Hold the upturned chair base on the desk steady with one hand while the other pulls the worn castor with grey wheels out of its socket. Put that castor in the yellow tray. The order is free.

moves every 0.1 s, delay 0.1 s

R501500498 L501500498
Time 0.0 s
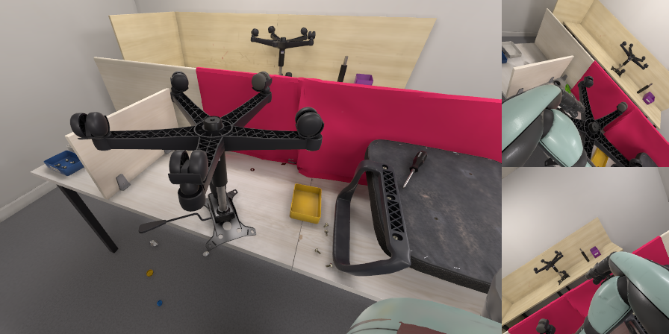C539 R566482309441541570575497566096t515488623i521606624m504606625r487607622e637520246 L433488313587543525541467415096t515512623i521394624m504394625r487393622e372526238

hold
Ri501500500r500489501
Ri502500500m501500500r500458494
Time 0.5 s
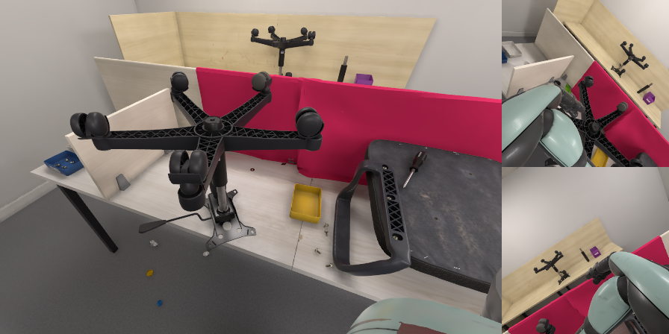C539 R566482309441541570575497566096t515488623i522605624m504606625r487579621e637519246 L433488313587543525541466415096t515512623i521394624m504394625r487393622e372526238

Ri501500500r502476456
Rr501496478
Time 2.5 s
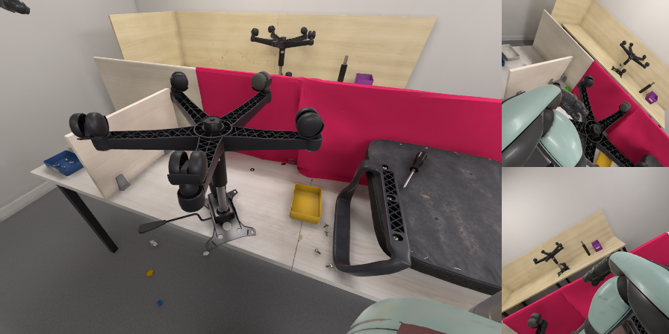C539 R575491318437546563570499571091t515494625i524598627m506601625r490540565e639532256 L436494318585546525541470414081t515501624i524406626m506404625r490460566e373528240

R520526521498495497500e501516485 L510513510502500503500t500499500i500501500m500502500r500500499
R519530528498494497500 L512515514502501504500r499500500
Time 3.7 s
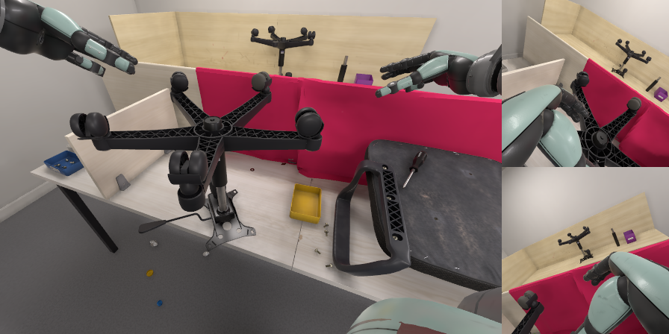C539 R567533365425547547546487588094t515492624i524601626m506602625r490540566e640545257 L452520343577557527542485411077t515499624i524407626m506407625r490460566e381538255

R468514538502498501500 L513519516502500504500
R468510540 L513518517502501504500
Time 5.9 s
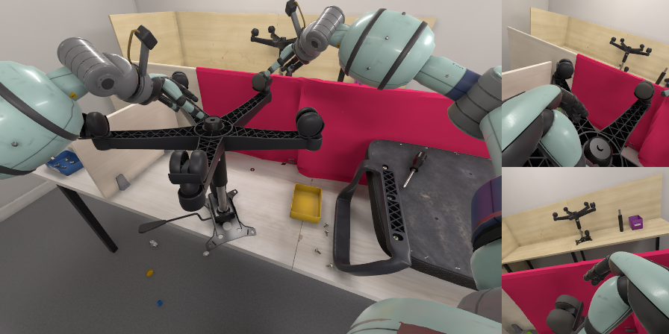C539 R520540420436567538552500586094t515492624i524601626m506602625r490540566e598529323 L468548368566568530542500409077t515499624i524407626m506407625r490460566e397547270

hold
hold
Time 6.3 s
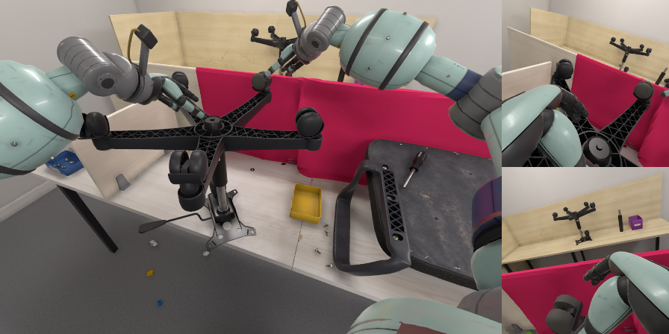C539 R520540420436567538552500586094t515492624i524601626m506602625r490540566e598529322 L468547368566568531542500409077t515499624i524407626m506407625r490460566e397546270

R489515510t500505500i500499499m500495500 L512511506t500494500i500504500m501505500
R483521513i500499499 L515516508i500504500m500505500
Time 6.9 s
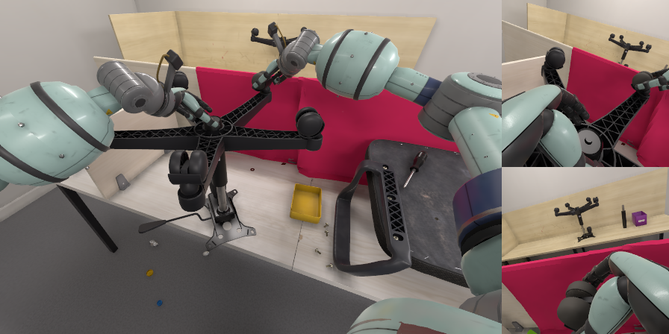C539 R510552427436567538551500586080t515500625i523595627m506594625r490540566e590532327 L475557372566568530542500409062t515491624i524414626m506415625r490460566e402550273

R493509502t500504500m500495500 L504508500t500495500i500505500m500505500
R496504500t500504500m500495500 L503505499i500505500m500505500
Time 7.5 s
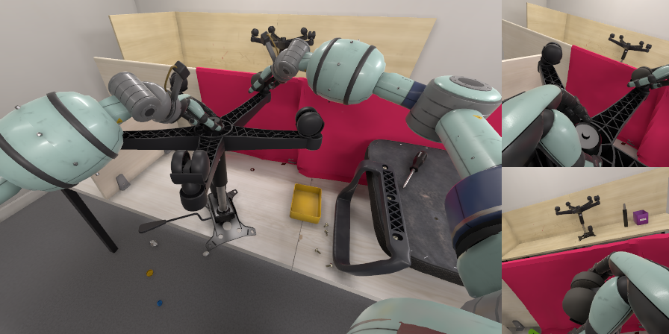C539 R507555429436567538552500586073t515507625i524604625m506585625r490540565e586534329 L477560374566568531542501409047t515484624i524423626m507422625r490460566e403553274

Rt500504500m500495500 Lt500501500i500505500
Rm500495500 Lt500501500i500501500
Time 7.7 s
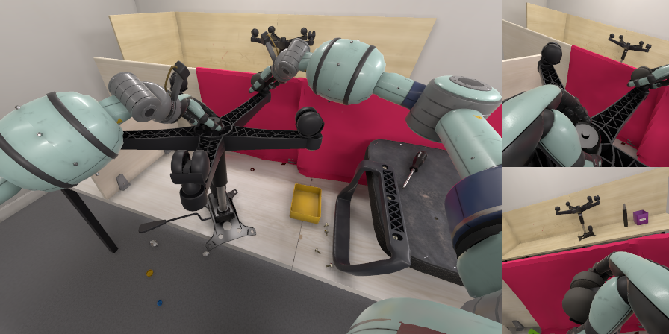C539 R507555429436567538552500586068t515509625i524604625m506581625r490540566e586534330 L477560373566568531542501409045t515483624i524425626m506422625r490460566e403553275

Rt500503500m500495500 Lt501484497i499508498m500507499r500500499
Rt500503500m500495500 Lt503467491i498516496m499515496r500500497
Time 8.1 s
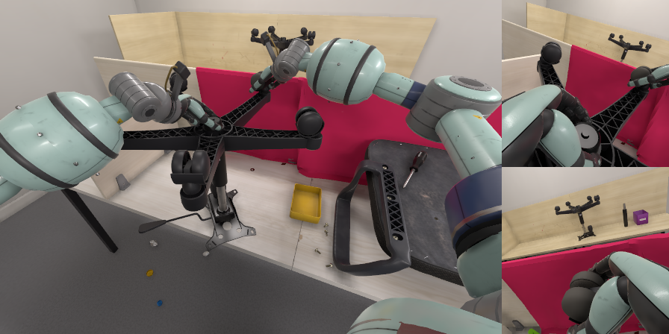C539 R507555429436567538552500586063t515512625i524604625m506577626r490540566e586534329 L477560373566568531542500409041t515481624i524427625m506423624r490460564e403553274

Rt500503500 Lt504457483i498523493m499522493r500500497
hold
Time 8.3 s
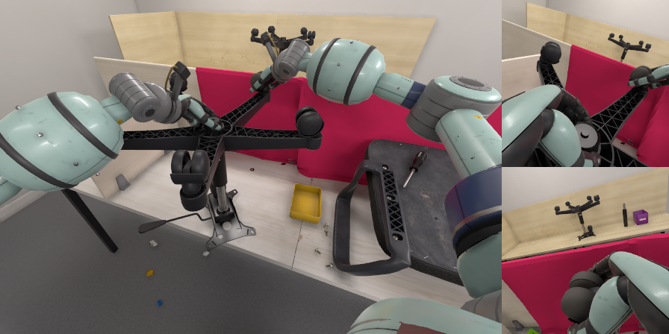C539 R507555429436567538552500586061t515514625i524604625m507577626r490540566e586534329 L477560373566568531542500409040t515480624i524427625m506423624r490460563e403553274

Rt500503500 Lr500500497
Lr500500497
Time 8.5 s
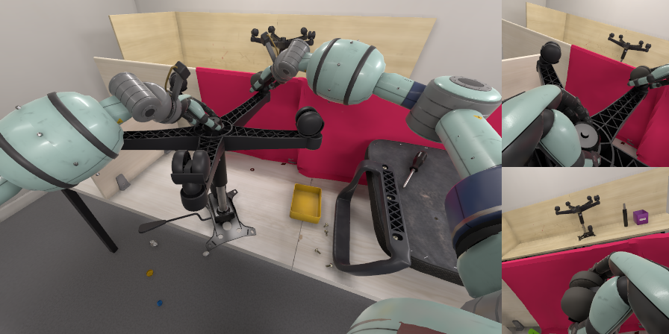C539 R507555429436567538552500586061t515515625i524604625m507578626r490540566e586534329 L477560373566568531542500409039t516480624i525428625m506423624r490460561e403553274

Rt500498500
Rt501514498i500492503m499491498r500500499 L500501498i496522494r500499498
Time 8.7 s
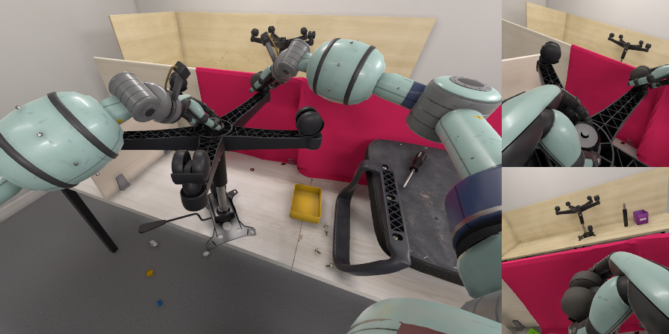C539 R507555429436567538552500586060t515516625i524604625m507578626r490540566e586534329 L477560373566568531542500409039t515480624i525428625m506423624r490460559e403553274

Rt502531492i499483504m499483495r500500497 L500505498
Rt504543485i499476504m499478492 L500510498
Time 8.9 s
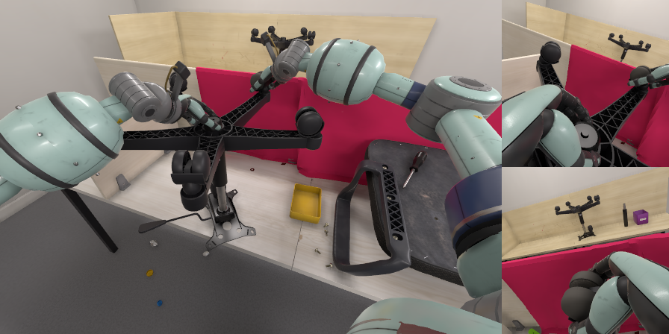C539 R507556429436567538552500586056t515517624i524600626m506576625r490540565e586534329 L477560373566568531542500409039t515480624i524427625m506423624r490459558e403553274

Ri499481502m499478492r500500497 L500516498r500499499
Rt504540485i499487500m499475491r500500497 L500521499
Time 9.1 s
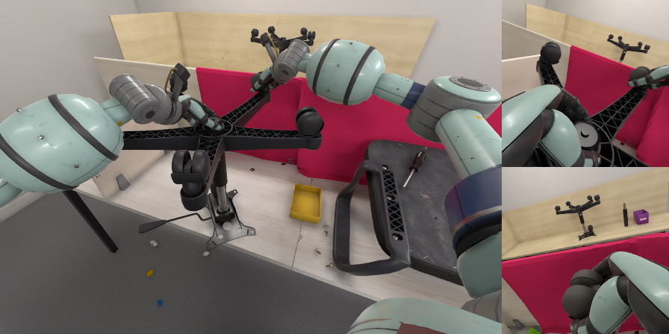C539 R507556429436567538551500586046t515520624i523587629m506576625r490540563e586534330 L477560374567568531541502409039t516479624i524427625m507423624r490459557e403553275

Rt504541484i499492499m500476491 L500524499
Ri500497500r500501497 L500527499r499499499
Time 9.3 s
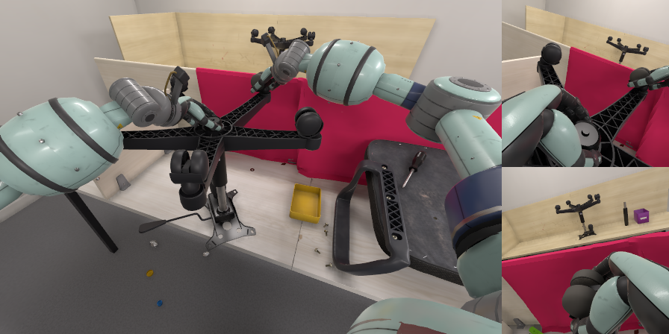C538 R507556429436567537551501586041t515521624i522581629m504574625r490540561e586534330 L477561374567567532541503409039t518479624i525426625m507423624r490458557e403554275

Rm501476491r500501497 L500527500
hold
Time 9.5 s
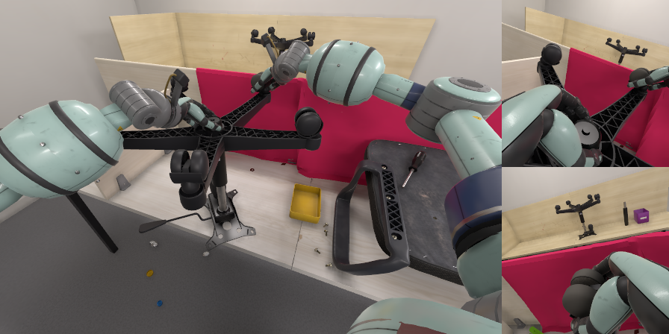C538 R507556429436567538551501586041t515522624i523582628m505575625r490541560e586534330 L477561374567567533541504409039t519478624i525426625m508422624r490458556e402555275

Ri500495500r500501497
hold
hold
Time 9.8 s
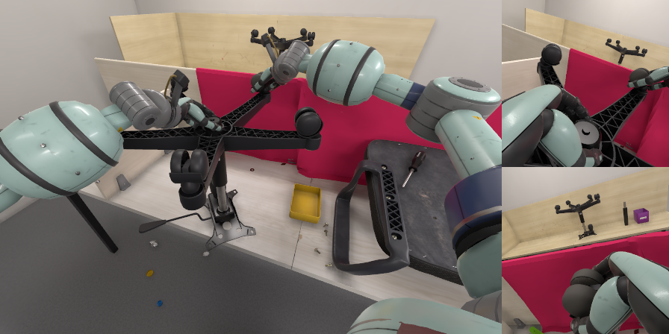C538 R507556429436567538551501586041t515522624i523582628m505574625r490542557e586534330 L477561374567567533541505409039t519479624i525426625m508423624r489457556e402555274

R500495502
R500492502 L500527500
R500488502
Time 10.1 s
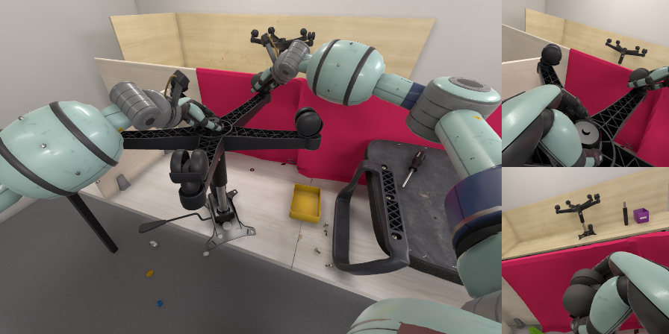C538 R507556429436567537551501586041t515522624i523582628m505575625r490542556e585534330 L477561374567567533541505409039t519479624i525426625m508423624r489457556e402555274

R501483502i499498500r500501500 L500528500
R501478502i499493500m501477491
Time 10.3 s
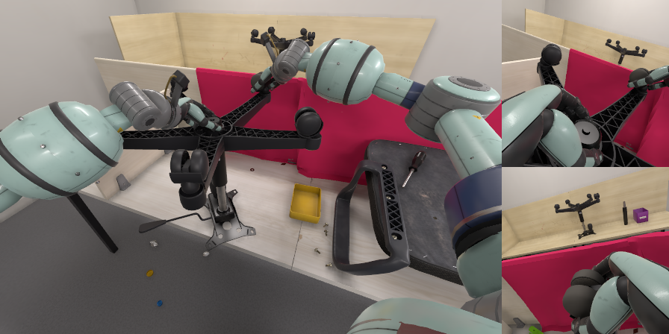C538 R507556429436567537551502586041t514522624i523582628m505575626r490542556e585534330 L477561374567567534541505409039t520479624i525426625m508423624r489457556e402555274

R501473502 L501529500
R502469502 L501529500
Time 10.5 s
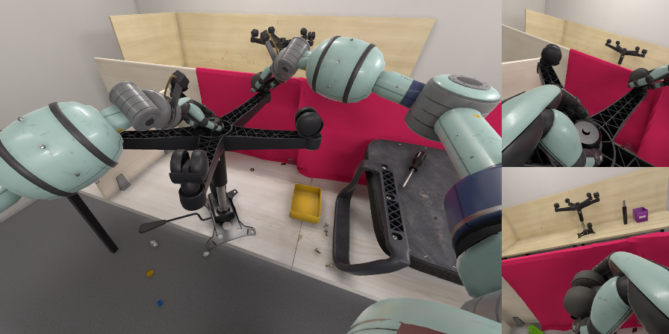C538 R507551429435566538551502586035t515526623i522584628m505569624r490543556e585531330 L477561374567567534541505409039t520479624i525426625m508423624r489457556e402555274

R501489500t503537483i499481496m500483495
R499490503
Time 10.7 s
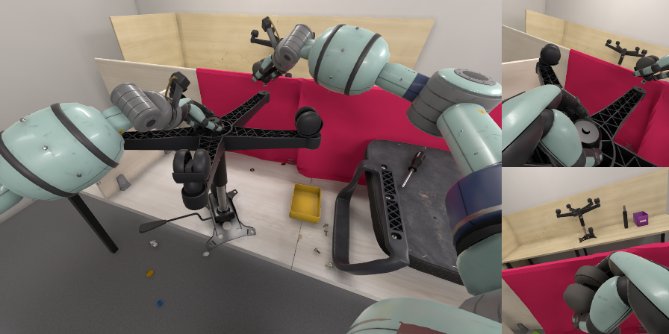C538 R507547429436566539552500586030t517529623i523585628m506564622r490543556e585531331 L477561374566567534541506409039t520477623i525425626m509422624r489457556e402556275

R498490503 L500527501
R499490502t502536483i500487498m499486496 L500521501
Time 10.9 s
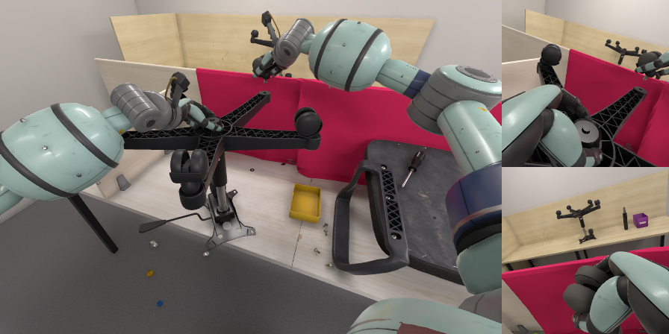C538 R507544429436566539552500586028t516529623i522580626m506564622r490543556e584530331 L477561374567567534541506409039t520478623i525426626m509422624r489457556e402555275

R500490501 L500514501
R500493501 L500507501
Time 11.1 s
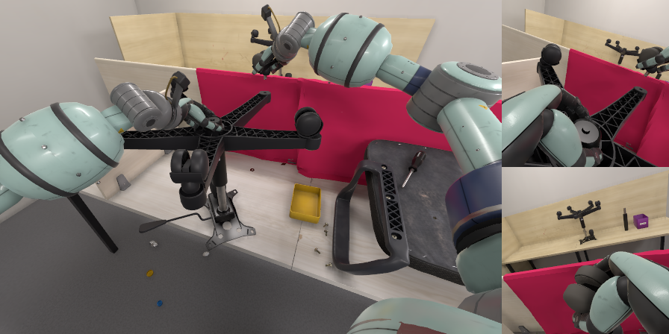C538 R507541429436566539552500586027t517530623i523580626m506564623r490543556e584528330 L477561374566567533541504409039t520478623i525426626m509422624r489457556e403554275

R500495501 L499502501
Rt501535484 L499502500
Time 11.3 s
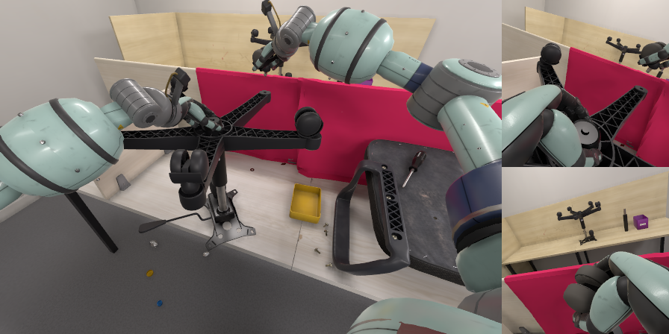C538 R507540429436566539552500586027t517530623i523580626m506564623r490543556e583528330 L477561374566568532541503409039t518478623i524426626m508422624r489457556e403554274

hold
L499503499t504458483m499521494
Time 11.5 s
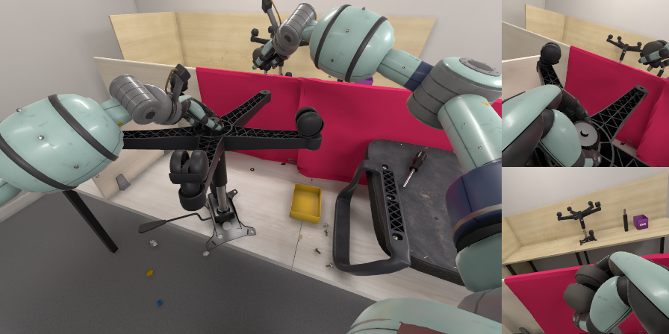C539 R507539429436567538552500586027t517530623i523580626m505564623r490543556e583527329 L477560373566568531541502409039t516479624i523427626m507423624r489457556e403553274

hold
Rt500535483
hold
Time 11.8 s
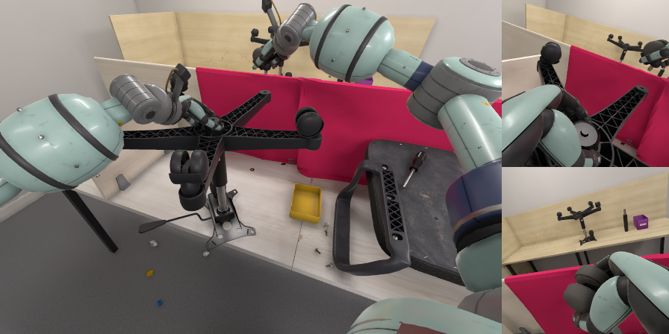C539 R507539429436567538552500586027t517530623i523580626m505564623r490543556e583527330 L477560373566568531541501409039t517479624i524427626m507423624r489457556e403553274

R500500499
hold
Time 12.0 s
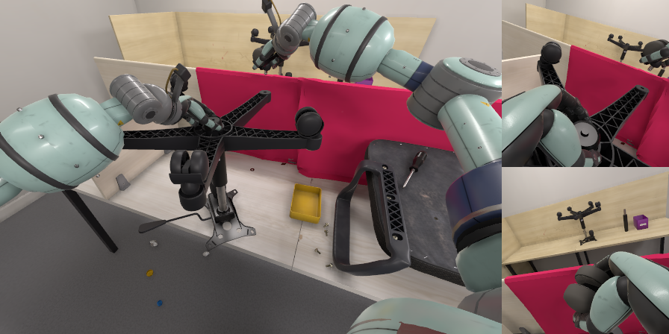C539 R507539429436567538552500586027t516530622i523580626m505564623r490544556e583527330 L477560373566568531541501409039t517479624i524427626m508423624r489457556e403553274

hold
R506507497500501499500 Lt503467489i498517496m498516496
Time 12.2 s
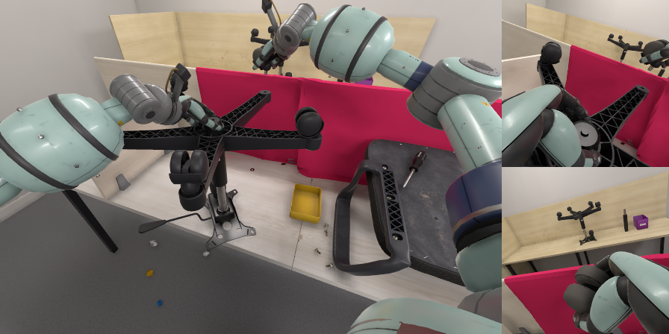C539 R507539429436567538552500586027t516530622i523580626m505564623r490544556e583527330 L477560373566568531541501409039t517479624i524427626m508423624r489457556e403553274

R514514495 Lt501488498i499506499m499506499
R523521493500502500500t499535483e508508498 Lt500501500i500499500m500500501
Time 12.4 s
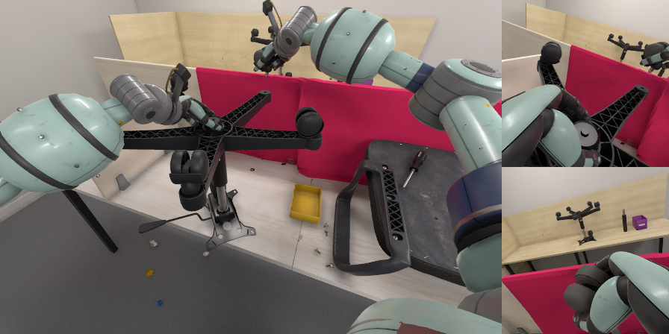C539 R509541429437567539552500585027t516530622i523580626m505564623r490544556e584528329 L477560373566568531541501409039t517479624i524427626m507423624r489457556e403553274

R528527491500502500500 L499501499m500499500
R532531489499503499500 L499496498i500499500
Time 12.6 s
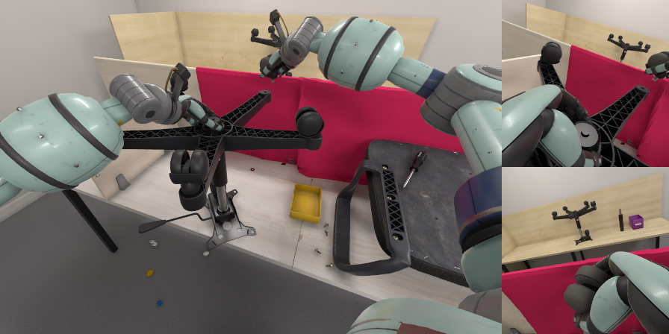C539 R515546427438567540554499584027t515530622i523580626m506564623r490544556e589529327 L477560373566568531541501409042t517482624i524426626m508423624r489457556e403553274

R533534488498505499500 L498488496t500499500i500499500m500498500
R532535487498506499500 L495477493t500501500i500497500m500497500
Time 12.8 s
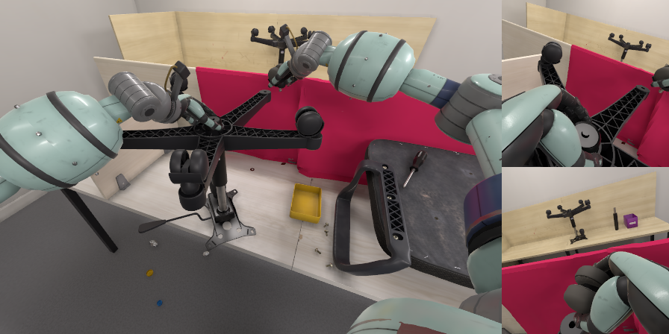C539 R522553425439568541556500583027t515530622i523580626m506564623r490544557e595532325 L477559373566569531542500409044t517482624i524425626m508421624r489457556e403552274

R532535486497506498500 L493470489t500506499i500494499m500493500r500501503
R531535487497507498500 L491469483t499510500i500491500m499489501r501502506
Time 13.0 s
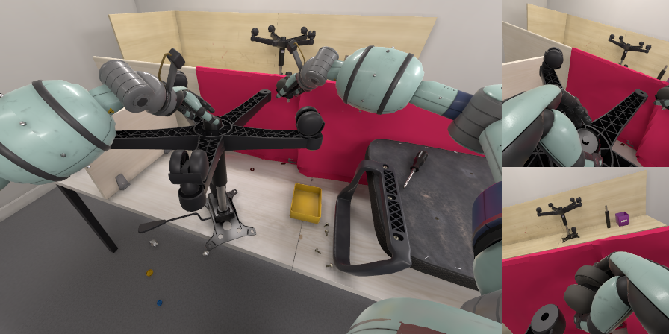C539 R529562422442569543560501580027t515530622i523580626m506564623r490544557e601535321 L475554372566568531542500409046t517483624i524423626m508420624r489457556e402550274

R531536488497507498500 L490470478t499511500i500490500m499488501r501503507
R530537489496507498500 L489474474t499510501i500491500m499489501r500501506
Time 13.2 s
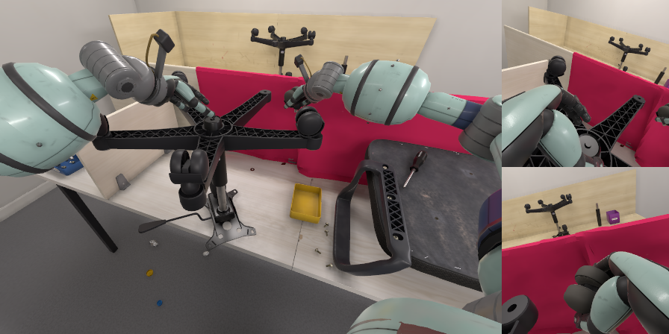C539 R536570420446571545564501577027t515530622i523580626m506564623r490544557e605538319 L473547368566568531542500409059t516489624i524417625m507412625r490459560e400546273

R529538490496508498500 L489478473t499506500m499494500r500500504
R528539491497509497500 L489484474m499499500
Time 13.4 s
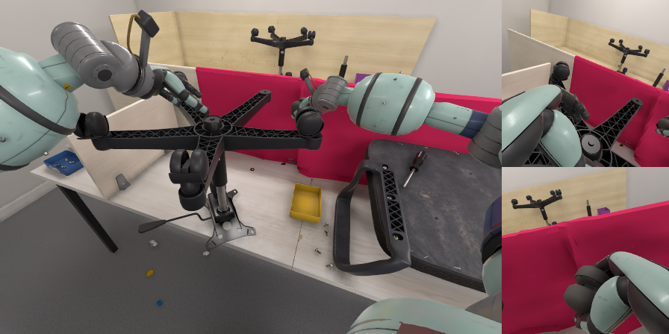C539 R543578418449573545569503573027t515530622i523580626m506564623r490544557e608540316 L470542363566568531542500409072t516495624i524412625m507406625r490460564e396544270

R527539491497509497500 L491488476r500500502
R525540491497509497500e493510505 L494491480m500503500
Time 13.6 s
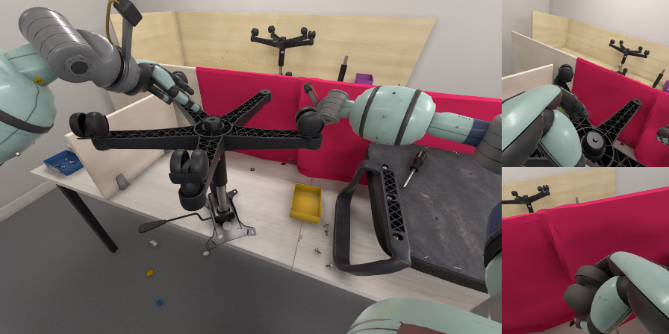C539 R549587417454575547574503568027t515530622i523580626m506564623r490544557e610542315 L468539357566568531542500409074t515497624i524410625m506405625r490460565e393542267

R524542491497509497500e490509508 L496495486m500503500e497506497
R521543490498510497500 L498497492m500503500
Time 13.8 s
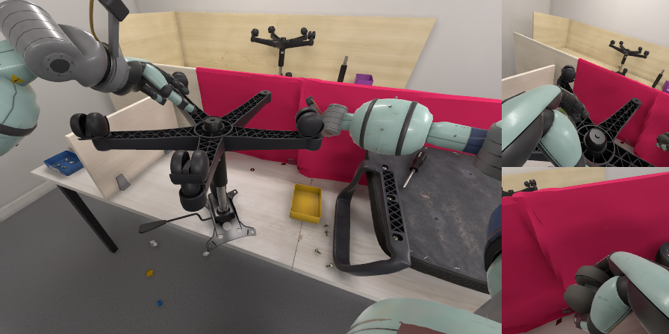C539 R554597415459577548578503563027t515530622i523580626m506564623r490544557e611545314 L467538354566568531542500409073t515497624i524410625m506407625r490460566e390542265

R517544488498511496500 Lm500503500
R512543485498512496500
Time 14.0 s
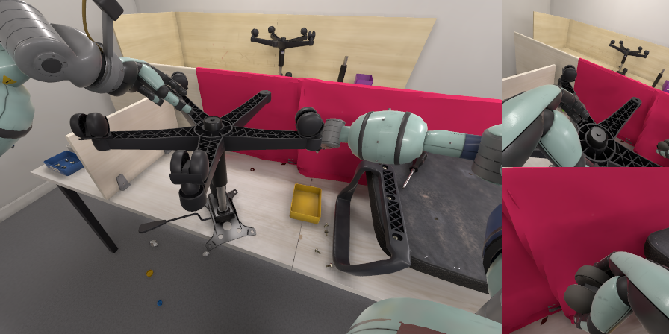C539 R559607413465579550583502556027t515530622i523580626m506564623r490544557e611546314 L466537353566568531542500409072t515497624i524410625m506408625r490460566e390543265

R508543481498513495500 Lm500501500
R502542476498514493500
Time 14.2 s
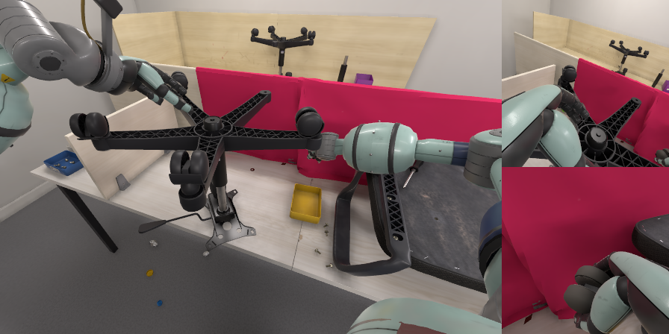C539 R562617410472581551588500548027t515530622i523580626m506564623r490544557e609549315 L466537353566568530542500409072t515497624i524410625m506410625r490460566e390542264

R497540473498514492500
R493535473498512491500
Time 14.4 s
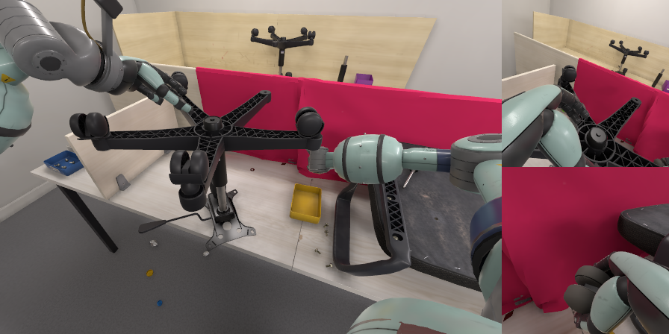C539 R562627405482583552592496538027t515530622i523580626m506564623r490544557e606553317 L466537353566568530542500409072t515497624i524410625m506410625r490460566e390542265

R492530476498511491500e464519518
R493523481499509492500
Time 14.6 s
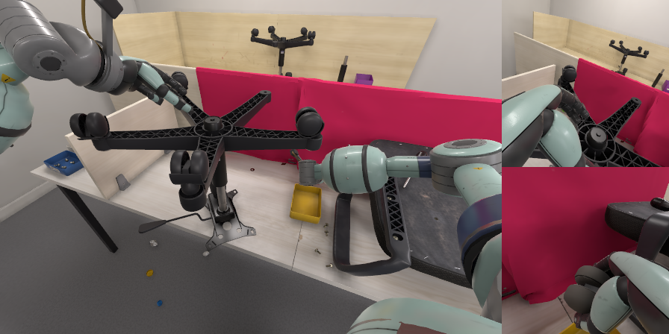C539 R561634399493585552595490530027t515530622i523580626m506564623r490544557e601557320 L466537353566568530542500409072t515497624i524410625m506410625r490460566e390542265

R494516486499506494500
R497509491499503497500
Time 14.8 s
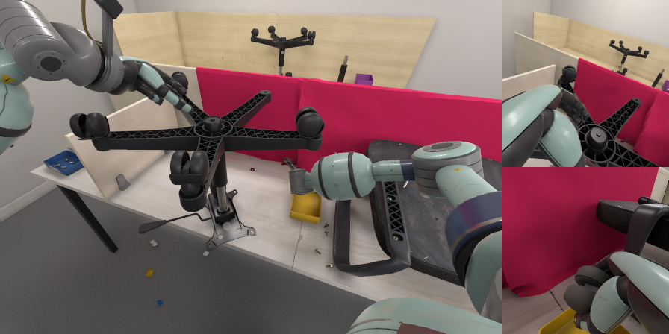C539 R560639396501585552596484524027t515530622i523580626m506564623r490544557e595560322 L466538353566568530542500409072t515497624i524410625m506410625r490460566e390542264

hold
hold
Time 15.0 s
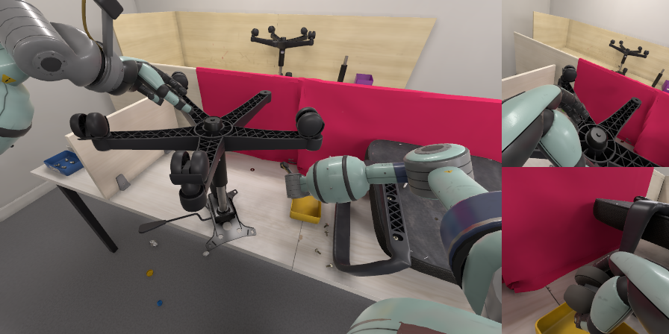C539 R559641394503586551596483523027t515530622i523580626m506564623r490544557e593562323 L466538353566568530542500409072t515497624i524410625m506410625r490460566e390542264

Rt499536483i500488500m500487496
hold
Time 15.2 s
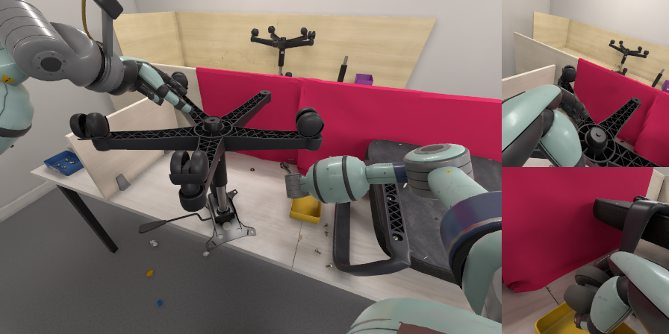C539 R559641394503586551596483523027t515530622i523580626m506564623r490544557e593562323 L466537353566568530542500409072t515497624i524410625m506410625r490460566e390542265

R501498499
R501497499
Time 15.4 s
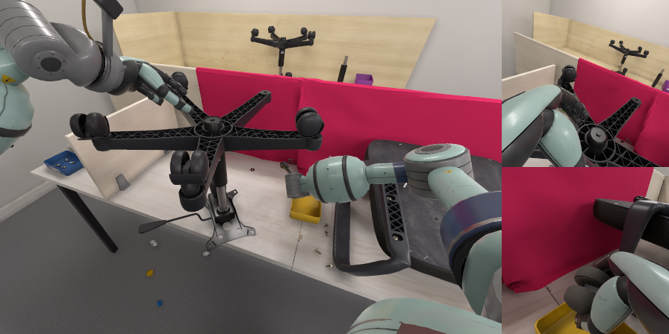C539 R559641394503586551596483523028t513530622i524581626m506565624r490544557e593562323 L466538353566568530542500409072t515497624i524410625m506410625r490460566e390542264

hold
hold
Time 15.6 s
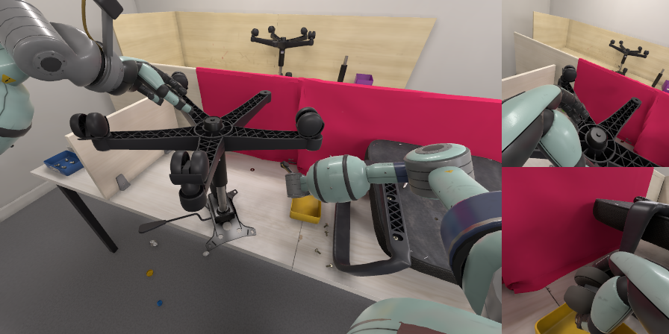C539 R559641395503586551596483523028t513530622i524581626m506565624r490544557e593562323 L466538353566568530542500409072t515497624i524410625m506410625r490460566e390542264

hold
R499505495500501499500
R497512491500502497500
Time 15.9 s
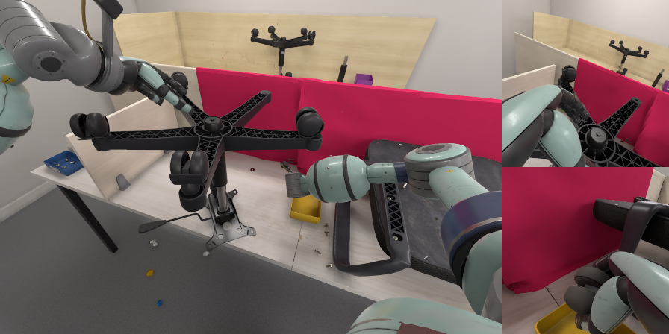C539 R559641394503586551596483523028t513530622i524581626m506565624r490544557e592563323 L466537353566568530542500409072t515497624i524410625m506410625r490460566e390542265

R495517489500503496500
R494519490500503496500t503535483i498487499
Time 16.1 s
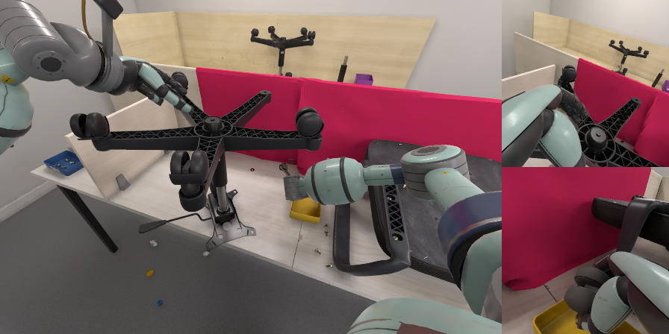C539 R559643393505586551596481521028t512530622i525581626m506565624r490544557e591564324 L466537353566568530542500409072t515497624i524410625m506410625r490460566e390542265

R496518492500503496500
R498516494500503496500
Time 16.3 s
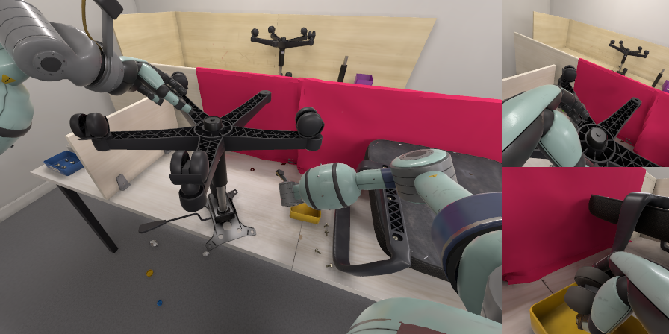C539 R557649391510586551596478519028t512530622i524581626m506565624r490544557e586568325 L466538353566568530542500409072t515497624i524410625m506410625r490460566e390542264

R499511496500502497500
R500507498
